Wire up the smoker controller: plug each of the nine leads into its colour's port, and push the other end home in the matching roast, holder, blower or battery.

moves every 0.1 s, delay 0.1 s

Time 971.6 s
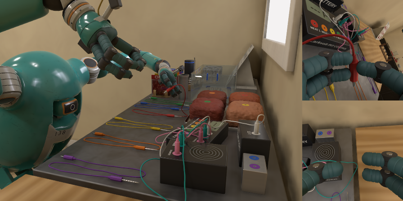C515 R495518370570566474466500406022t500480630i512519631m488519631e388507364 L521549485514521403445421474005t500513630i512492631m488491631e478530608

L503499494499491494500
L502499494500492495500
L502498495500493495500
L503500496501493495500
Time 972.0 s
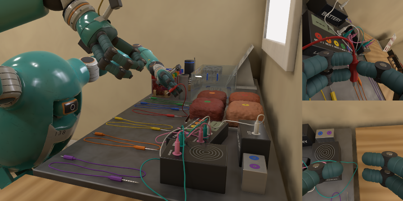C515 R495518370570566474466500406022t500480630i512519631m488519631e388507364 L523549482529518406442425467005t500513630i512492631m488491631e479522605

L504501496502492496500
L503501496502492496500e505490491
L503501496502493495500e506497492
L504501494503492495500e508495489
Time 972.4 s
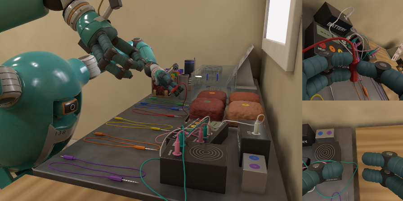C515 R495518370570566474466500406022t500480630i512519631m488519631e388507364 L524548480541518411441431459005t500513630i512492631m488491631e480516601

L507500489506486491500
L509500484509480487500
L511501482511478485500
L512501482513479486500
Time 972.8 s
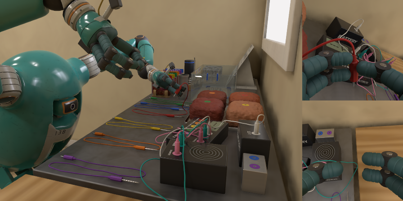C515 R495518370570566474466500406022t500480630i512519631m488519631e387507364 L527548477557518420442440445005t500513630i512492631m488491631e487511591

L513502482514479486500
L514503482515479487500
L516504480516480487500
L517506479516481488500
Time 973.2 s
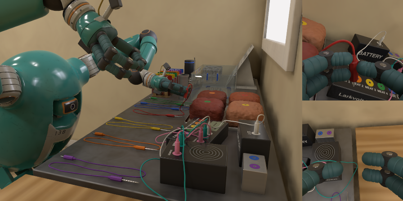C515 R495518370570566474466500406022t500480630i512519631m488519631e387507364 L534550468585516450456470416005t500513630i512492631m488491631e496505563

L518510480516482490500e497499431
L518513482514484491500e494503439
L516514487511487493500e495509454
L514514492508491495500e498514470
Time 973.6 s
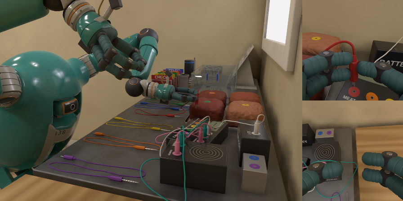C515 R495518370570566474466500406022t500480630i512519631m488519631e388507364 L541553461596511475475494403005t500513630i512492631m488491631e496505535

L508508497504495498500e499509485
L502503499
hold
L500500500500501500500
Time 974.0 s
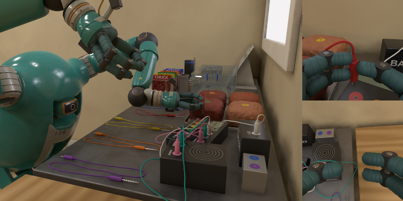C515 R495518369570566474466500406022t500480630i512519631m488519631e388507364 L546557459599507488487505401005t500513630i512492631m488491631e495509526

hold
hold
hold
hold
L499507498
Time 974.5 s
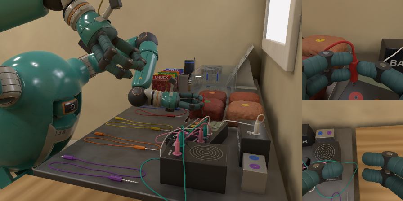C515 R495518370570566474466500406022t500480630i512519631m488519631e388507364 L546557459599507487486505401005t500513630i512492631m488491631e495509526

L498513497
L498512498
L499507500
L500506500
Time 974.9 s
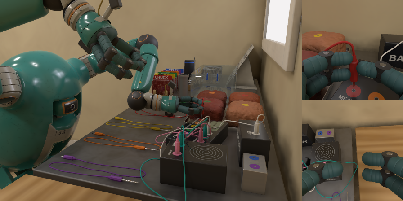C515 R495518369570566474466500406022t500480630i512519631m488519631e388507364 L545561458599507487486505401005t500513630i512492631m488491631e496511525

L500506500
L500506500
L501506500
hold
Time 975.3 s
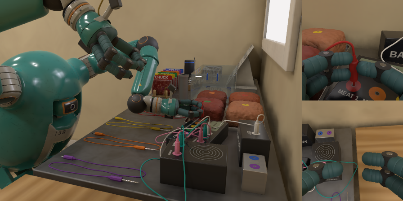C515 R495518370570566474466500406022t500480630i512519631m488519631e388507364 L545564458599507487486505401005t500513630i512492631m488491631e496513524

hold
hold
L500506501
L500510501
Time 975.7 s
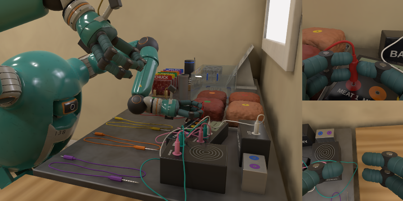C515 R495518370570566474466500406022t500480630i512519631m488519631e388507364 L545564458599507487486505401005t500513630i512492631m488491631e496513524

L499513500501500502500
L499513500
L499516501t500496498i500504498m500504498
L499518501501500503500
